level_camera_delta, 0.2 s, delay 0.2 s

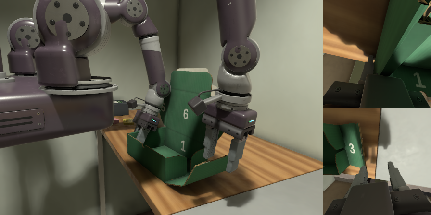R 131 208 464, -8 99 14, 64 15 -75, 51. L -91 297 765, -38 89 -25, 54 0 -84, 19. Base. Camera 323, 0 20 98, 100 -1 0

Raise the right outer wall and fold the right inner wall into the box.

R504562488506514508494 L499503499499500502500 B500500500
